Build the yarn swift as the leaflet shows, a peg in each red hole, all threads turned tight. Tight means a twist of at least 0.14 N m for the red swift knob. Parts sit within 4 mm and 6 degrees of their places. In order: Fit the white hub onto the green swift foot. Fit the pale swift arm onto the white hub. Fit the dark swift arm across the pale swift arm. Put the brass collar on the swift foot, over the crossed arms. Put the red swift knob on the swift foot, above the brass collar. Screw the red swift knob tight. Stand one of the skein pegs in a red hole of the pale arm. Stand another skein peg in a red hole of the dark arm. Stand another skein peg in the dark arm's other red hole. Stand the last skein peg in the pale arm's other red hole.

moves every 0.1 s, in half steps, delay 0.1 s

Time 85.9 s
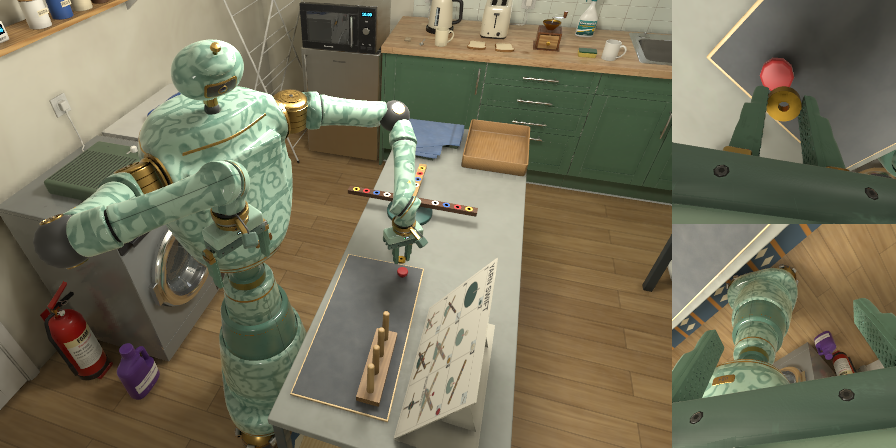C540 R443672420500600500431500428110e380631401 L541758510501600500406501467027e541669571

L533488611501470503500
L535488612501470503500
L535488610500470500500
L535488612500470500500
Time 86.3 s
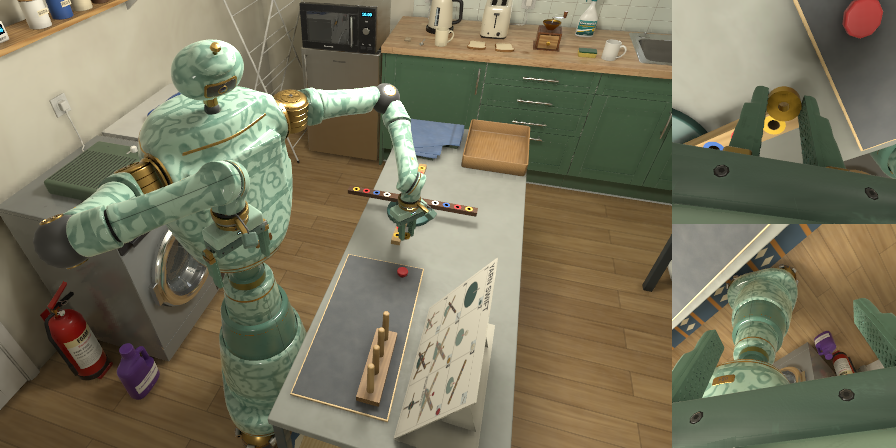C540 R443672420500600500431500428110e380631401 L547755533500600500415500448027e536665592

L533492611502470501500
L533492611502470501500
L535494612502470501500
L535494612501472503500
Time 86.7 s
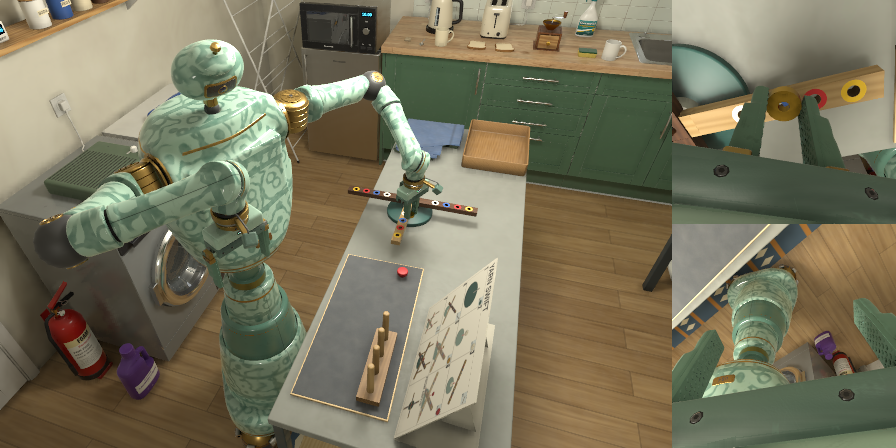C540 R443672420500600500431500428110e380631401 L554752556501600500428500430027e527661609

L535498612499472502500
L532500607500472500500e448490550
Re463510497 L527508590502476501500e456496540
L523514572502482501500
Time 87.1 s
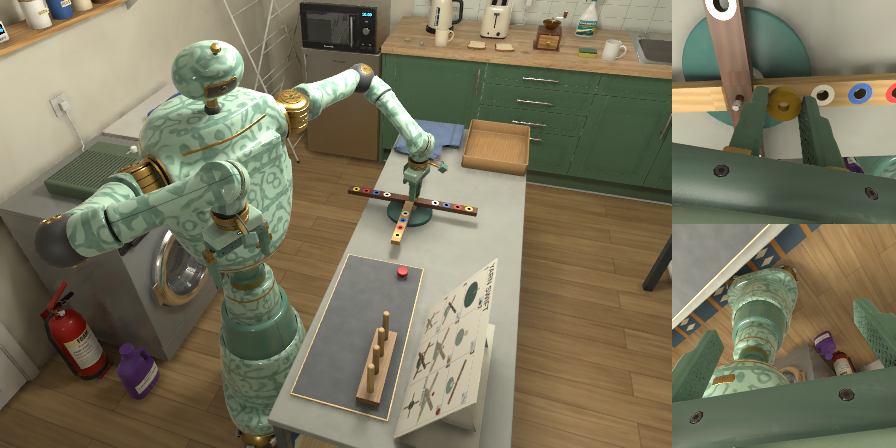C540 R443672420500600500431500428110e380631401 L560750579500600500444500417027e518659619

L517518547500486500500
L511522527502492501500
hold
L506510502
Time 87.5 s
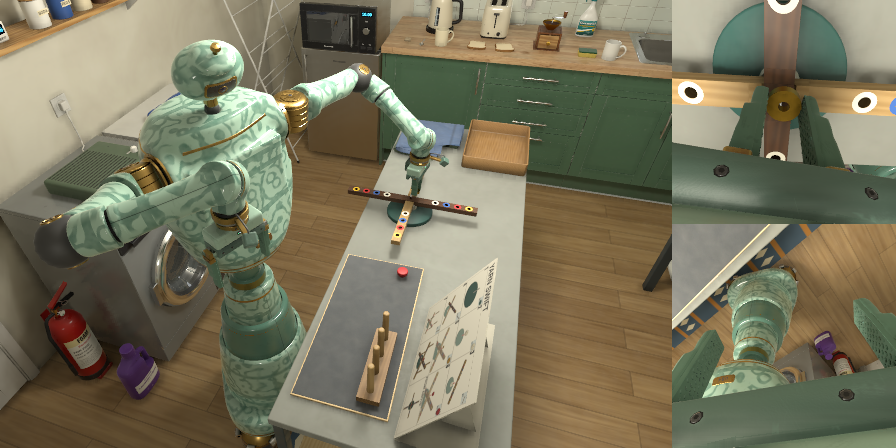C540 R443672420500600500431500428110e380631401 L563753587500600500451500413027e516659620

L504506501
hold
hold
hold
hold
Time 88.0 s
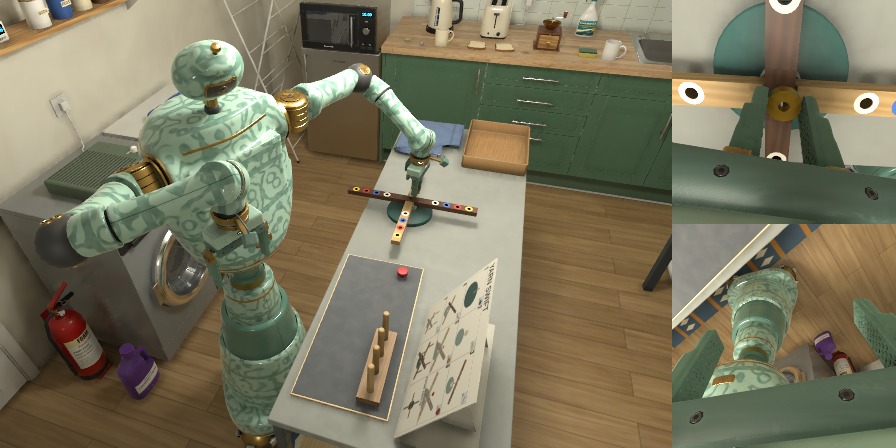C540 R443672420500600500431500428110e380631401 L563753587500600501451501413027e517659620

L506508502
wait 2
L504506501
hold
L501506503
L498508506
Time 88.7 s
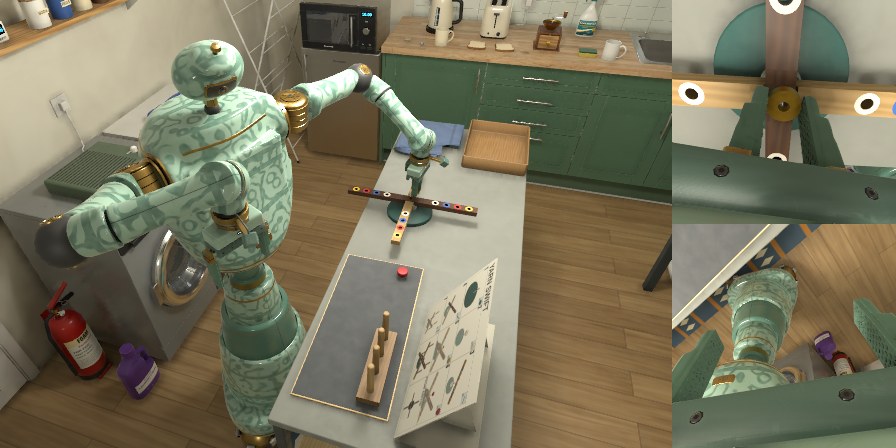C540 R443672420500600500431500428110e380631401 L563753587500600501451501413027e517659620

L495508507
L493510508
L490512509
L490512509
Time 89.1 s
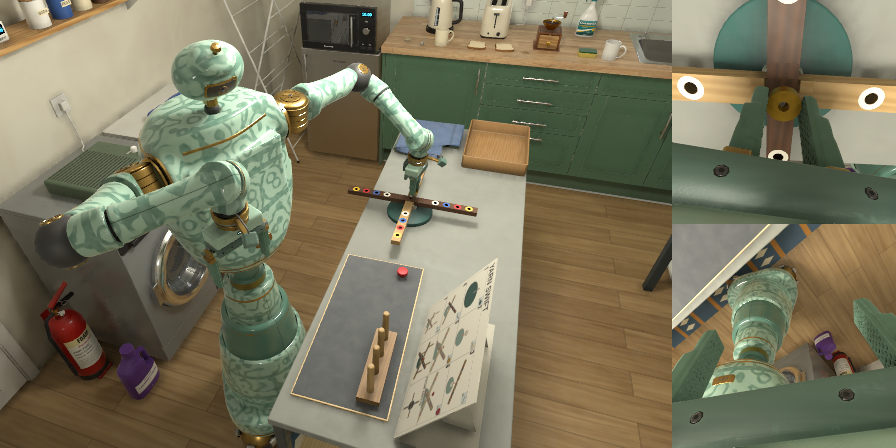C540 R443672420500600500431500428110e380631401 L561754588500600501451501413027e516659621

L495514507
L499514504
L503516503
L504520501
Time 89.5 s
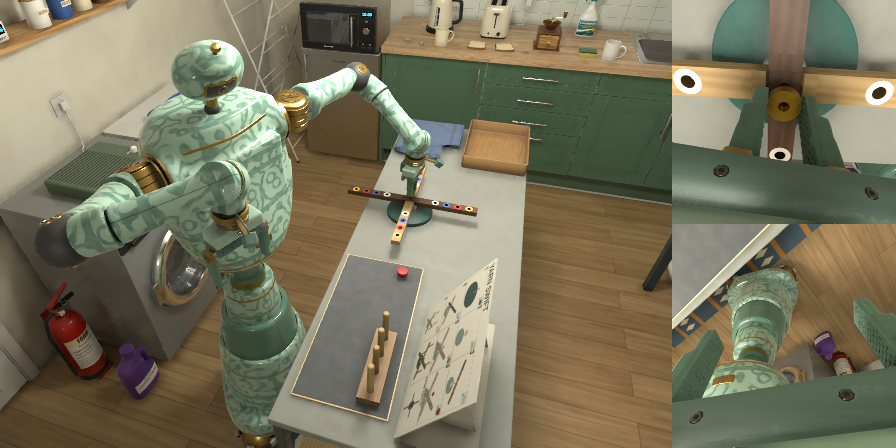C540 R443672420500600500431500428110e380631401 L559756590500600501451501413027e515659621

L504520501
L504518501
hold
hold
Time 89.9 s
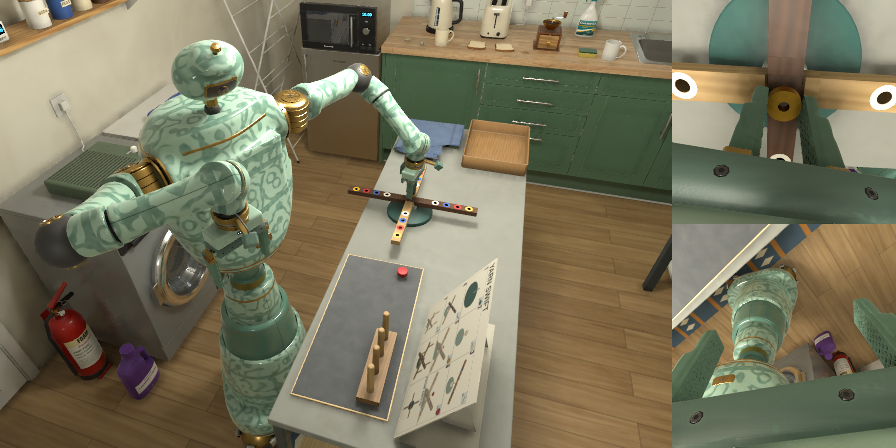C540 R443672420500600500431500428110e380631401 L559758590500600501451501413027e516659620

hold
L506510502
L506514502
L506516502
L506512502
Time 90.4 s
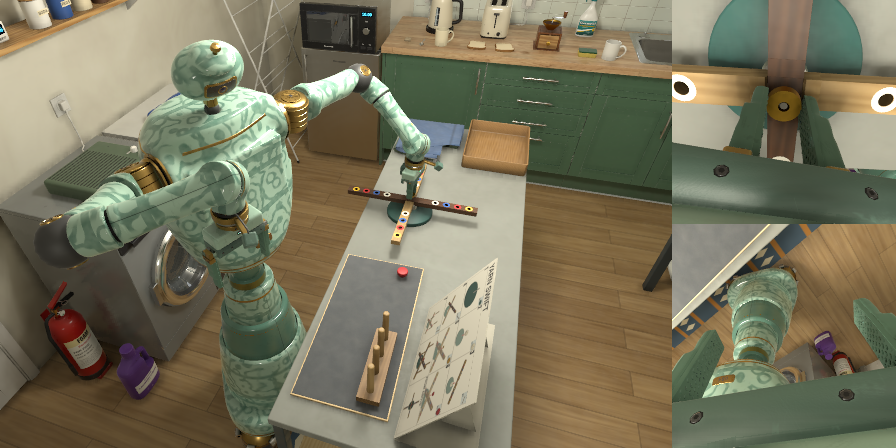C540 R443672420500600500431500428110e380631401 L560759590500600500451500413027e517659620

hold
L506508502
hold
L508508503
L506512502
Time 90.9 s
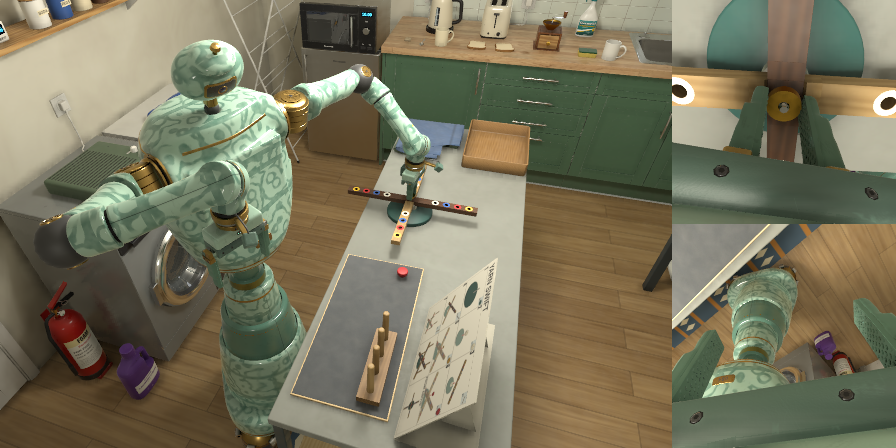C540 R443672420500600500431500428110e380631401 L560760590500600500451500413027e517660619

L506514502
L506514502
hold
hold
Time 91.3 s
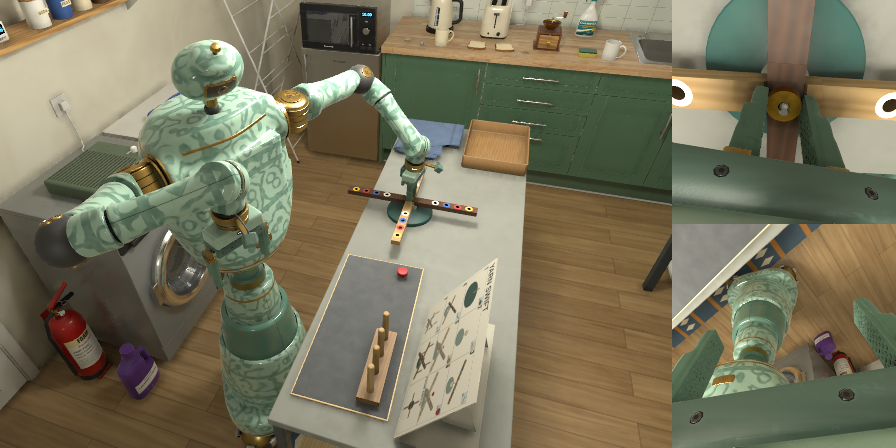C540 R443672420500600500431500428110e380631401 L560761590500600500451500413027e518660619

hold
L506510502
L506514502
hold
hold
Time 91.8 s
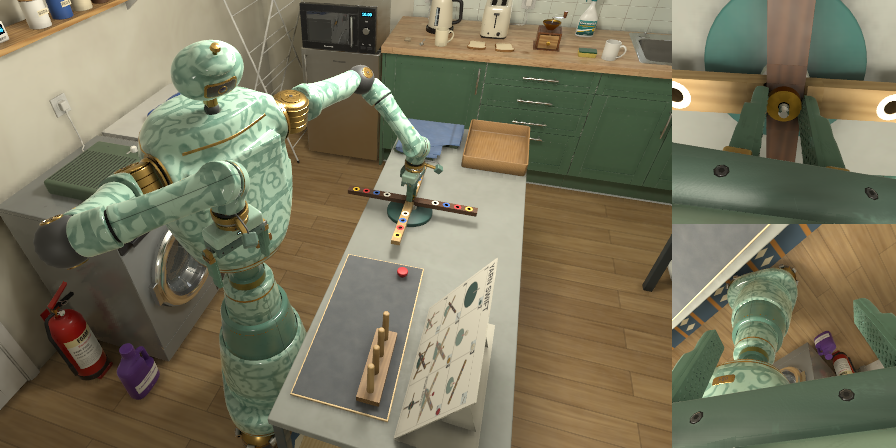C540 R443672420500600500431500428110e380631401 L560762590500600500451500413027e518660618

hold
L506508502500498500517
hold
hold
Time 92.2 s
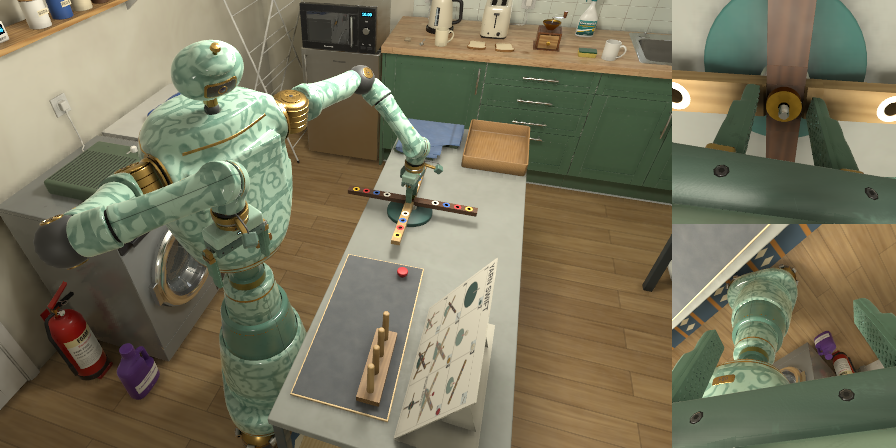C540 R443672420500600500431500428110e380631401 L560762590500600500451501413044e518660618

hold
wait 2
L504498501499500502508
L503484499
L503466486500494500500
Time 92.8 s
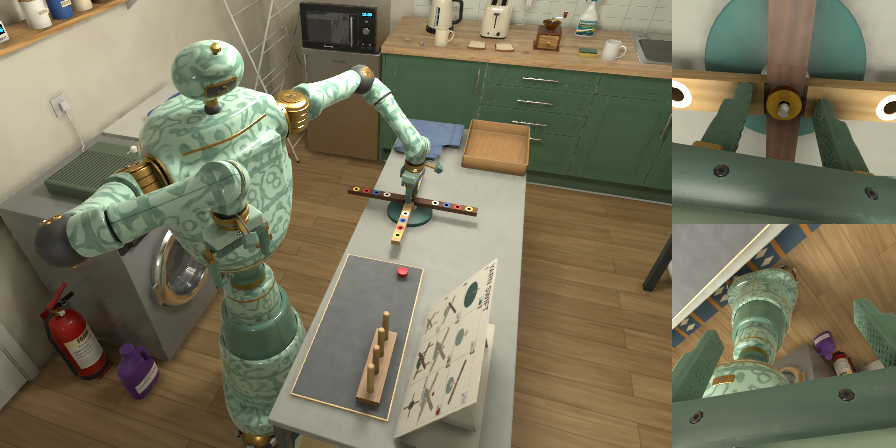C540 R444672420500600500431500428110e380631401 L560761590500600500451500413052e518660619

L499458468500484500500
L492466433500474500500
L487484406500466500500
L484500388500460500500
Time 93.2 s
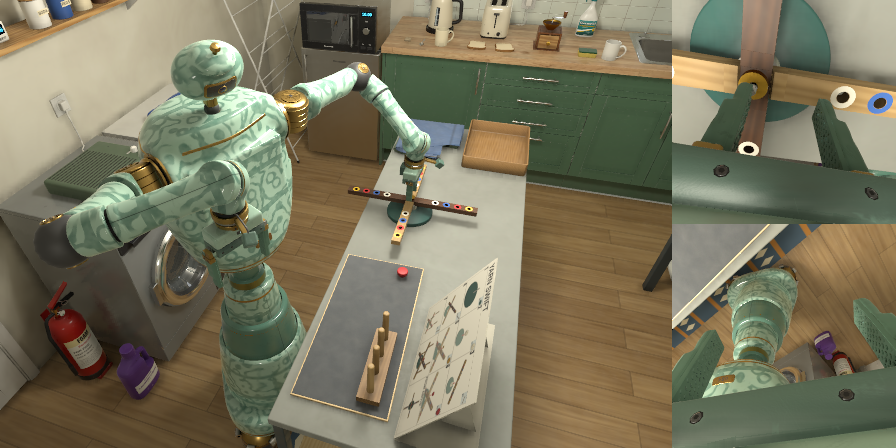C540 R443672420500600500431500428110e380631401 L558752580501600500463500407052e516658621

L483506386499458502500
L483510388499460502500
L483512386500460500500
L483514388500460500500e548510436
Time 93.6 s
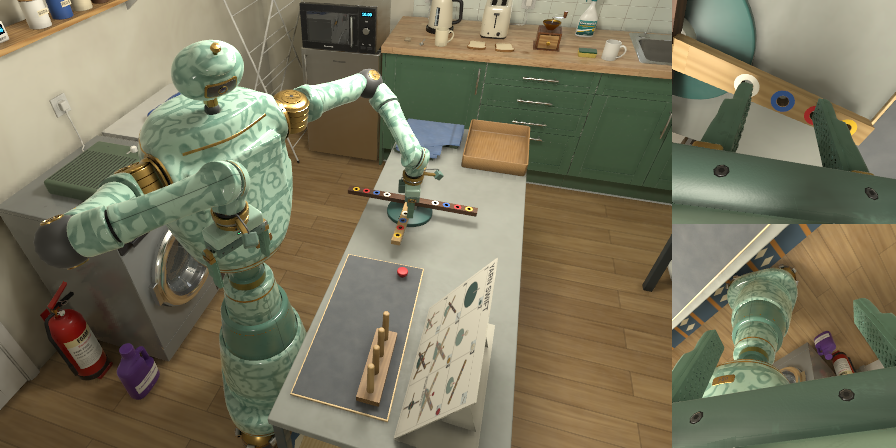C540 R443672420500600500431500428110e380631401 L553753556500600500491500400052e524661612

L483516386500460500500
L485518386500460500500
L483522388500460500500
L484524390498460499500
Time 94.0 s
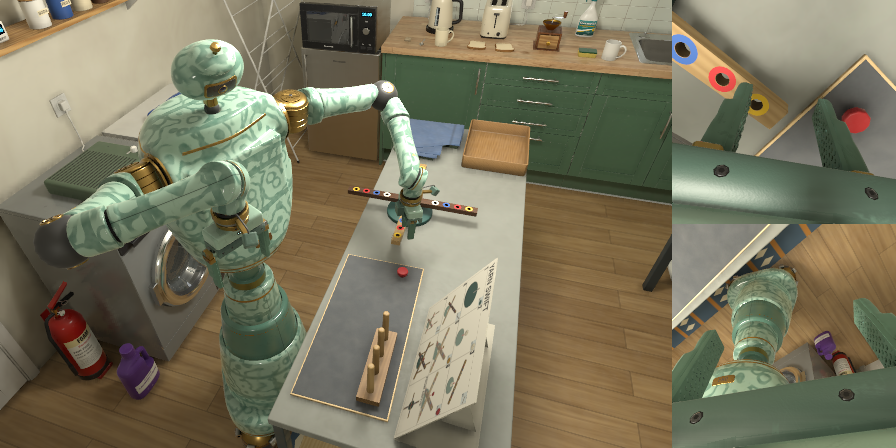C540 R443672420500600500431500428110e380631401 L548755536500600501517501401052e535664596

L484526395498462499500
L488530413498466499500
L492532433500474500500e515510429
L496532458500482500500
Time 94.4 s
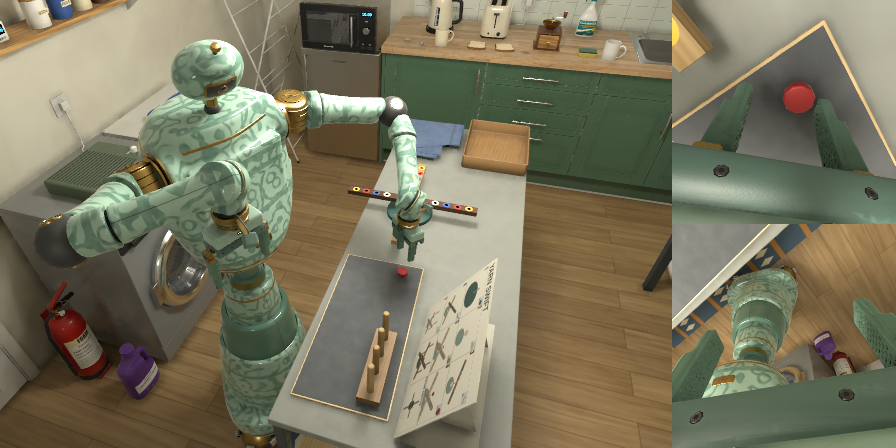C540 R443672419500600500431500428110e380631401 L544760513500600500545500410052e540669578

L501526479500490500500
L502516494498494499500
L504508499
hold
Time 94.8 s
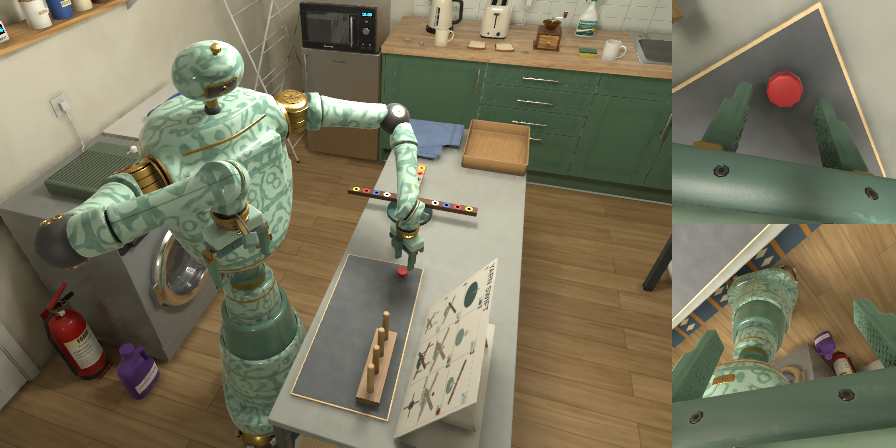C540 R444672420500600500431500428110e380631401 L543764509500600500551500414052e541671571

hold
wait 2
L501516496502504501500
L498528493502506501500
L496546492502508501500
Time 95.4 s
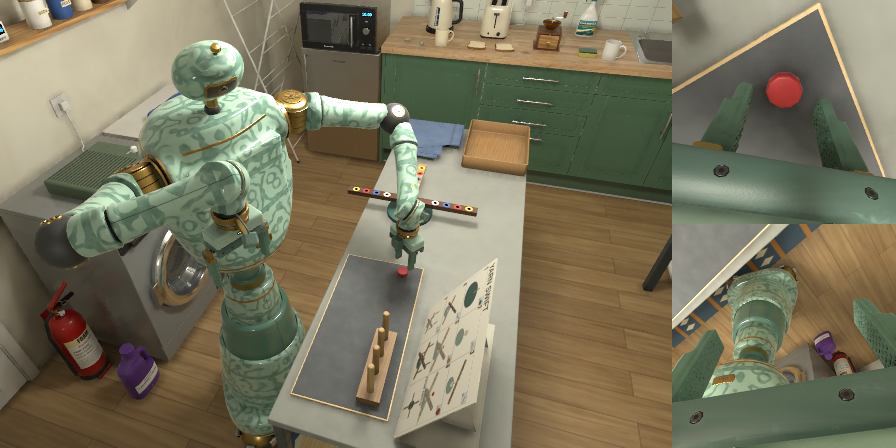C540 R443672420500600500431500428110e380631401 L543764509500600500550500414052e541671570

L499556496499510502500
L501550498
L503534499
L504518499
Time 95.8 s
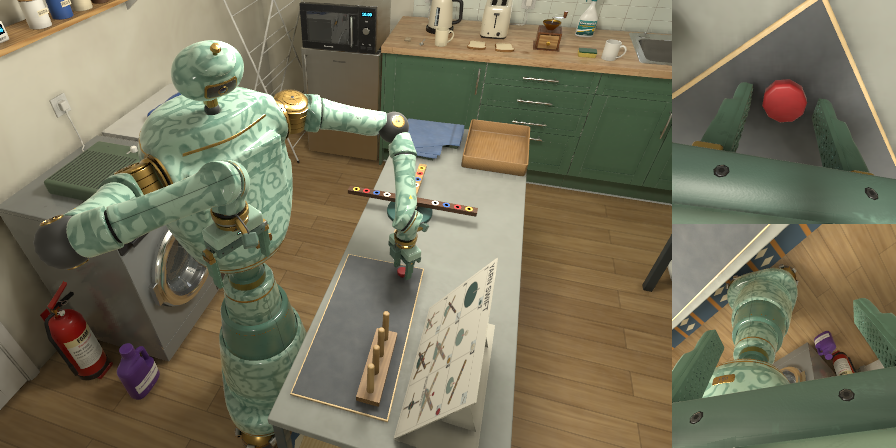C540 R444672420500600500431500428110e380631401 L542773508499600500545500411052e540676566

hold
hold
L504506499
L504506499502500501460
L504506499502500501460
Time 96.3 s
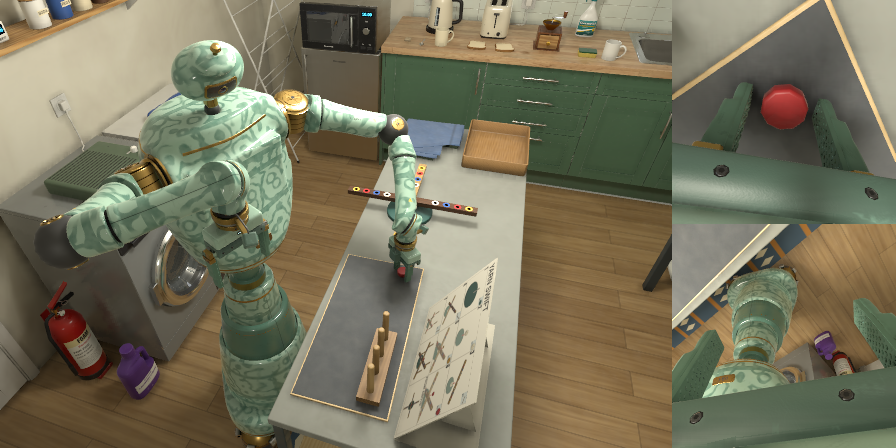C540 R443672420500600500431500428110e380631401 L542775508500600500545500411052e540677566

L504504499500500500460
L504504499500500500490
L504504499500500500490
L504504499500500500490
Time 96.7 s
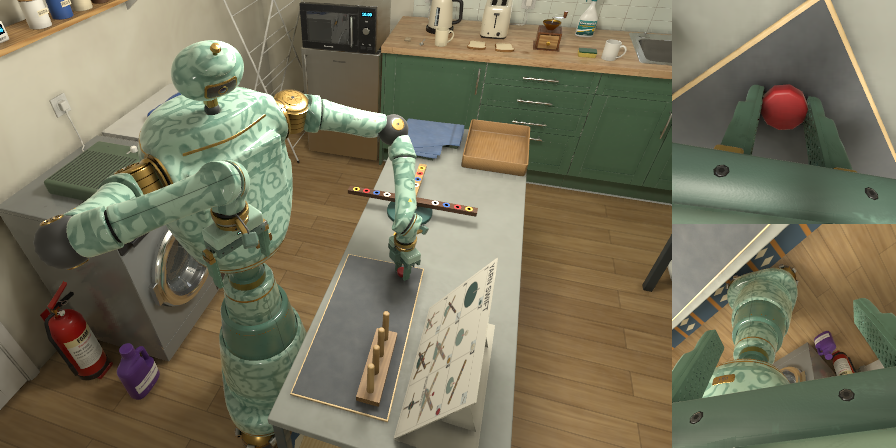C540 R443672420500600500431500428110e380631401 L542775508500600500545500411034e540678566

hold
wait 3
L504496499
L504486499
L508464507500492500500
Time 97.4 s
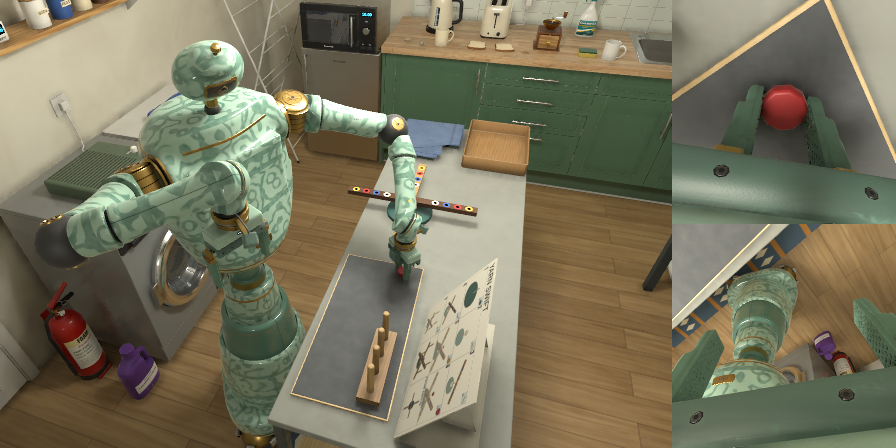C540 R443672420500600500431500428110e380631401 L542775508500600500545500411034e540677566

L512446519500482500500
L524440545499474502500
L535444568501470503500
L544454586502466501500
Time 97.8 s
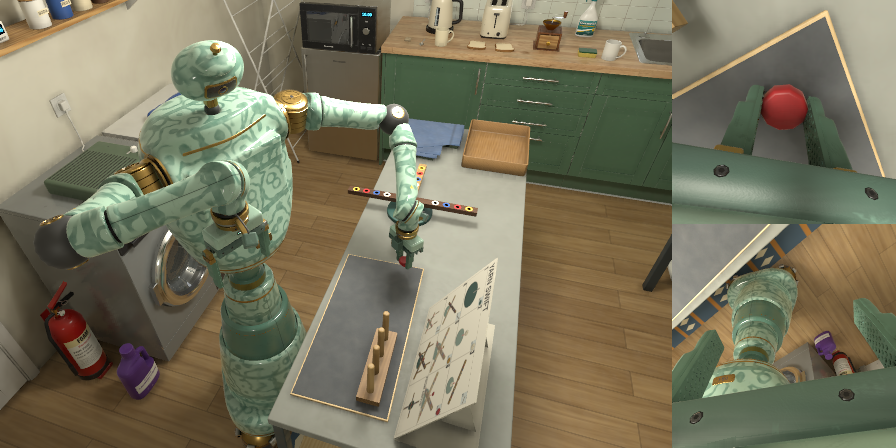C540 R443672420500600500431500428110e380631401 L544764512500600500555500416034e541671574

L546464591502464501500
L547474595500464500500
L549478596500466500500
L548482598502466501500
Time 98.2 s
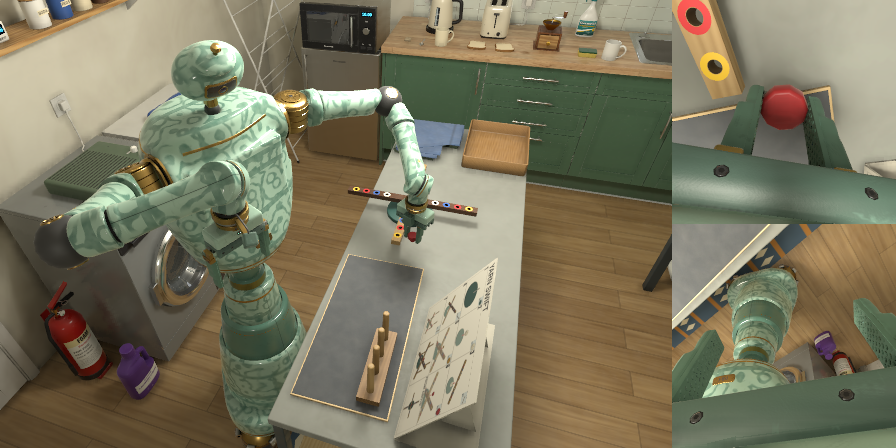C540 R443672420500600500431500428110e380631401 L553755531500600500574500433034e537665591

L548484598502466501500
L550488598502466501500
L550490598500466500500
L550492598500466500500
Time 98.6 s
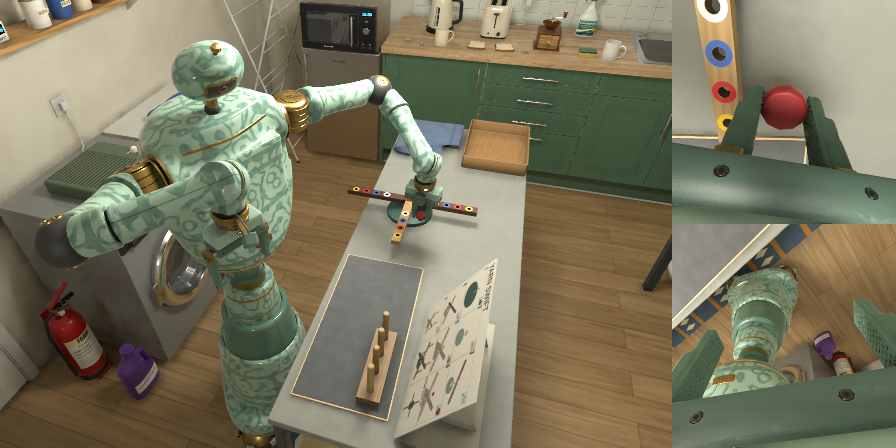C540 R443672420500600500431500428110e380631401 L562750551500600500588500453034e530662604

L550494598500466500500
L549498596502466501500
L546504591502468501500
L540512578502474501500
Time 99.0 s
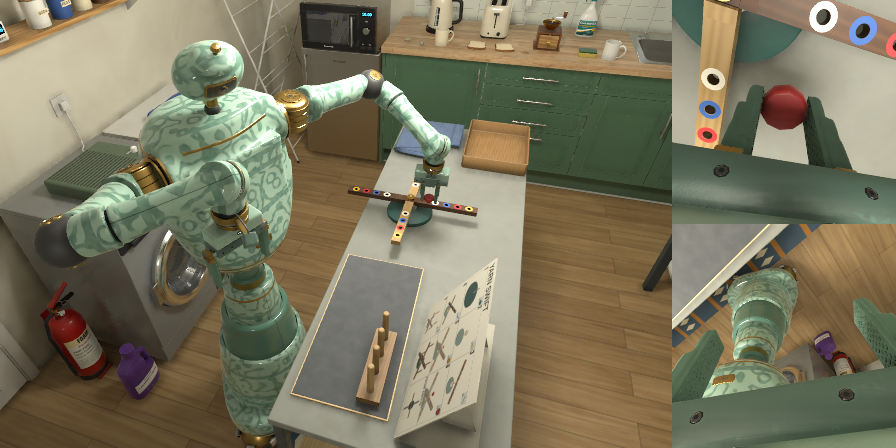C540 R443672420500600500431500428110e380631401 L572748571500600500597500476034e526661610

L534520561500480500500
L523524538500486500500
L514522520502490501500
L508516507
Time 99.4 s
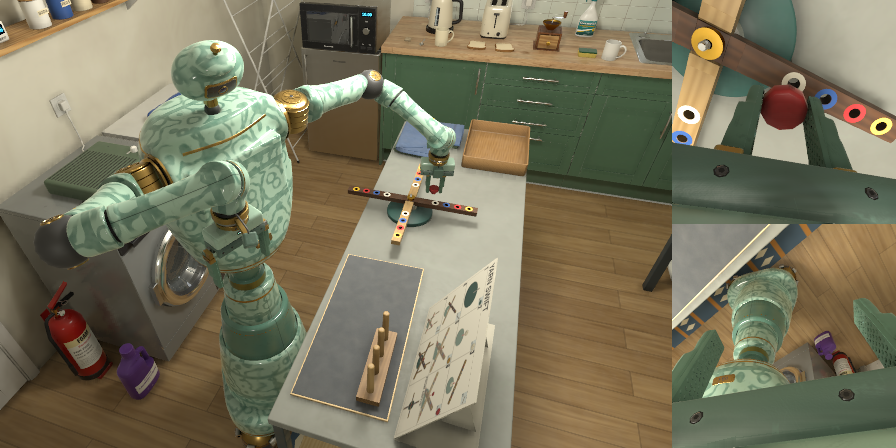C540 R443672420500600500431500428110e380631401 L578750583500600500600500491034e525661611

hold
L506506502500500500500
hold
B500499501
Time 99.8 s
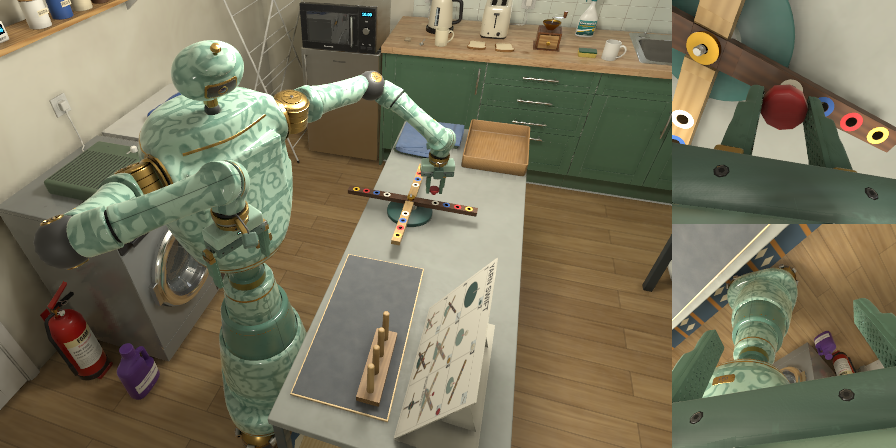C540 R443672420500600500431500428110e380631401 L579752584500600501600500493034e526662610

B504493511
B511482528
L504506499 B519470546
B524463557
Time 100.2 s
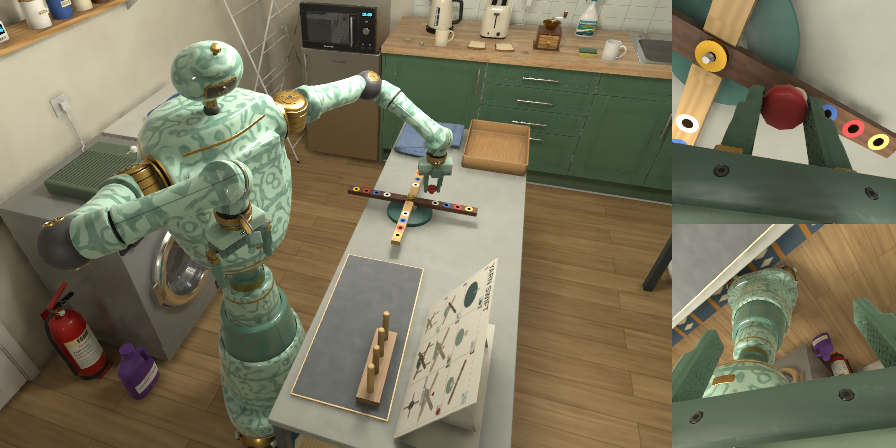C540 R446671418500600500433500426110e383631396 L576752587500600501600500497034e522661610

B524462558
B520468550
B514478535
hold
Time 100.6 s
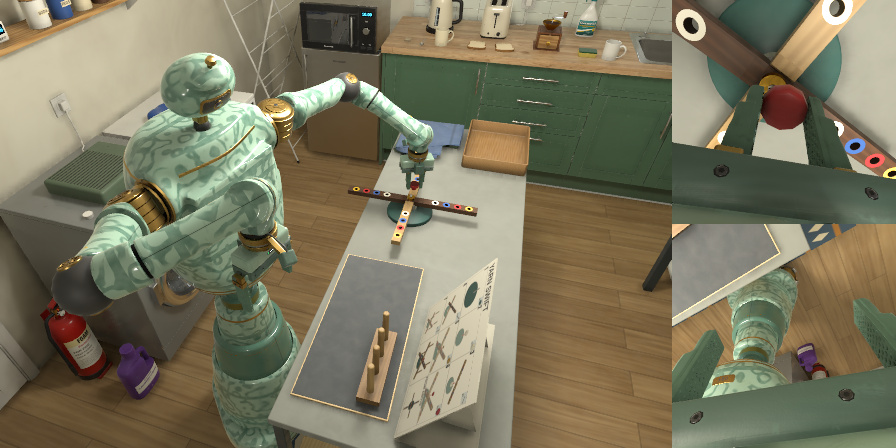C540 R458672406500600500444500417110e401631375 L562751592500600501599500511034e504661609

hold
hold
hold
hold
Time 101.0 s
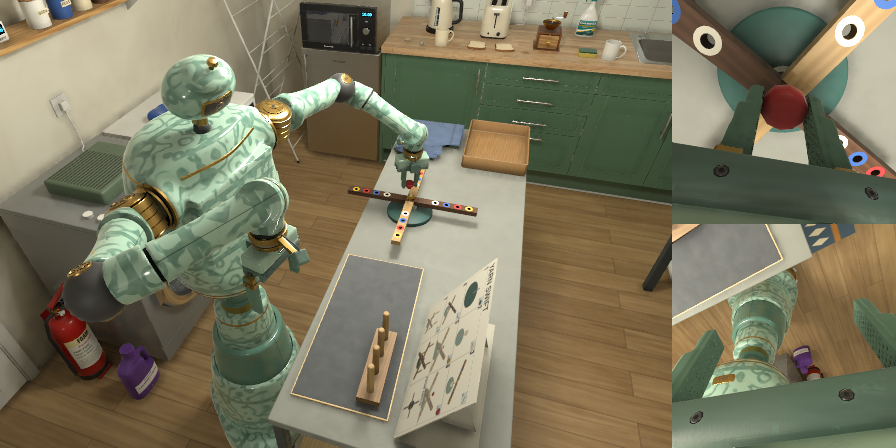C540 R462672405500600500448500415110e404631372 L558752595500600501599500515034e501661608

hold
hold
hold
R503502503 L507506498500492500500
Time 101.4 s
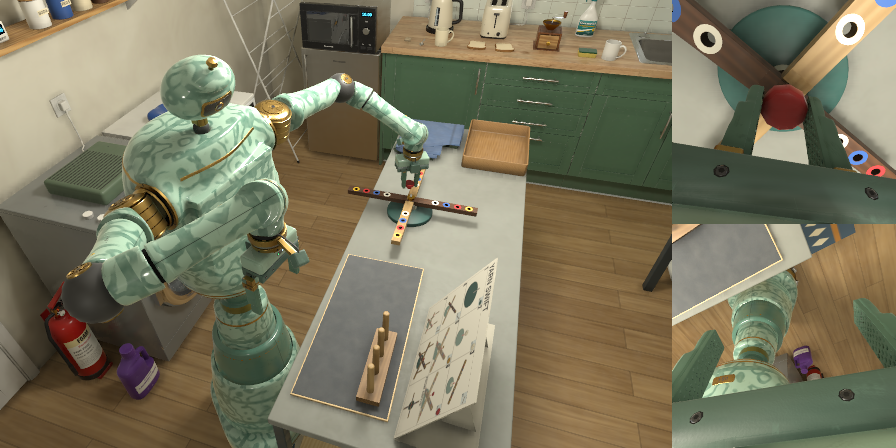C540 R462672404500600500448500415110e404631372 L558752594500600501599500515034e501661608

L509508493500482500500
L511510487499472502500
R506502500 L511512487499468502500
L511512487500470500500
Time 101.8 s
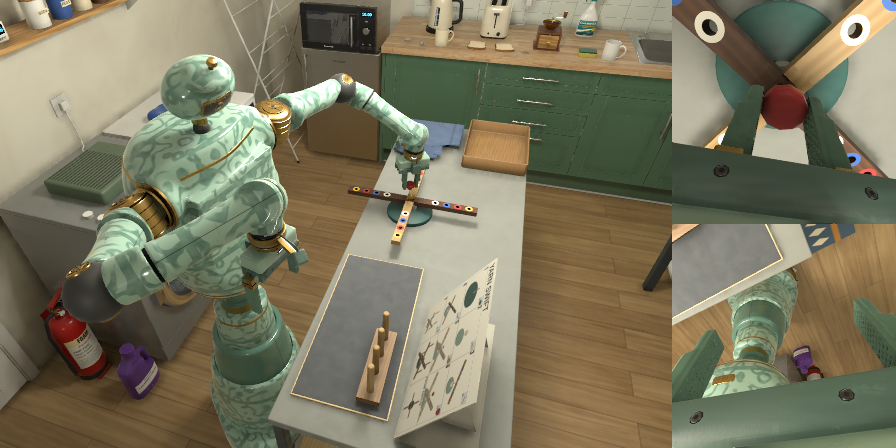C540 R462672405500600500448500415110e404631372 L559752593500600501596500526034e502662608

L512514489500474500500
L509516493500484500500
L507518498499490502500
L506520502
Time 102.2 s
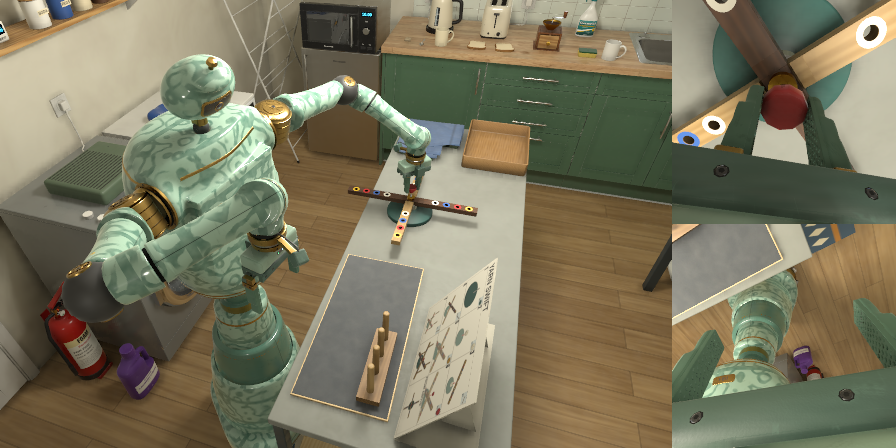C540 R462672405500600500448500415110e404631372 L560753590500600501590500543034e504663606

L506522502
L505522504
L506518502
hold
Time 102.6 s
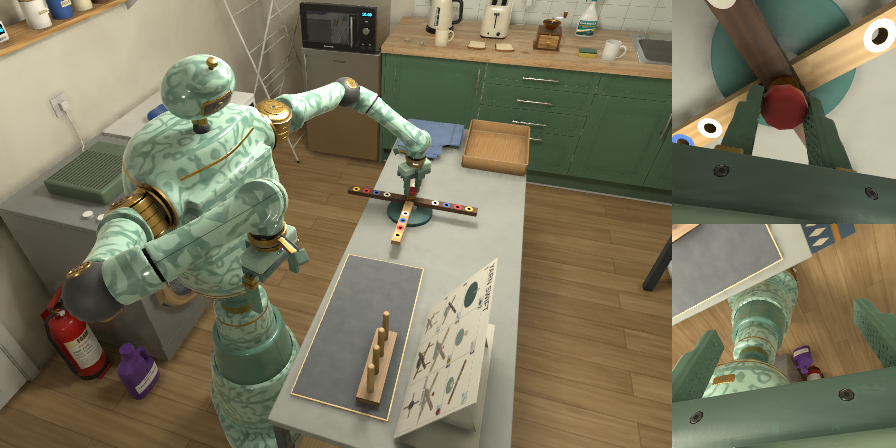C540 R462672405500600500448500415110e404631372 L560756590499600500589500545034e505664605

hold
L508508503
hold
L508508503500504500500
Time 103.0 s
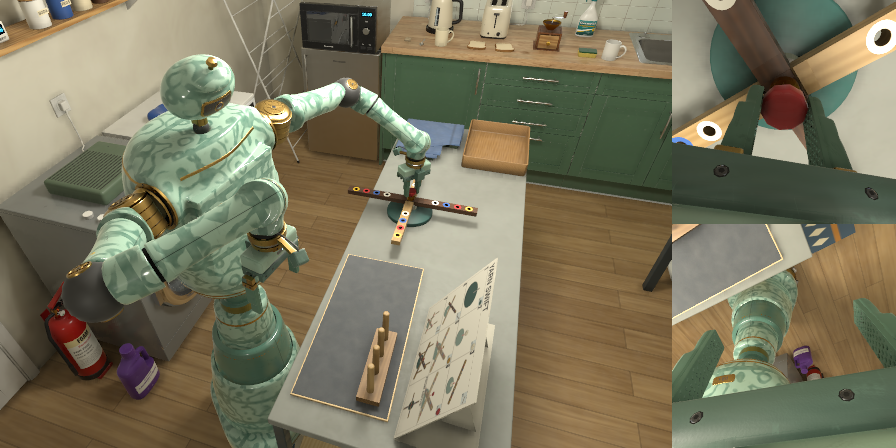C540 R462672405500600500448500415110e404631372 L560757590499600500589501545034e505664604

L508508503500526500500
L508508503500554500500
L508508503499584502500
L508508503499604502500
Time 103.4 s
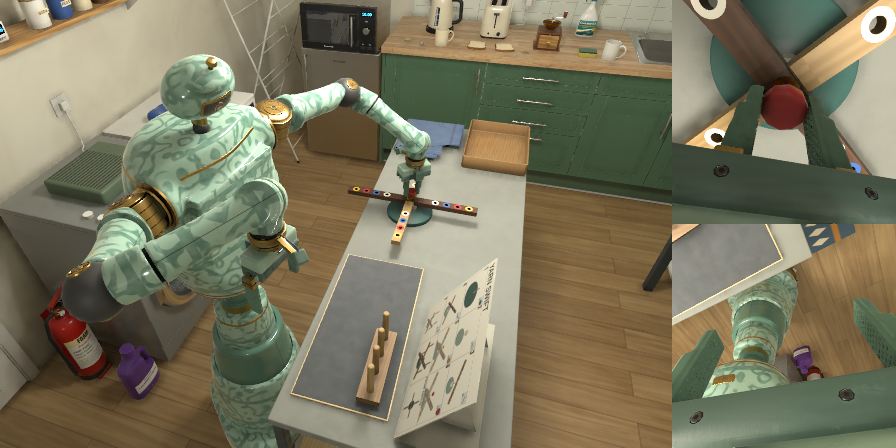C540 R462672405500600500448500415110e404631372 L560757590500600501596500528034e505664605

L508508503497612503500
L508508503497614503500
L508508503499614504500
L508508503499614504500
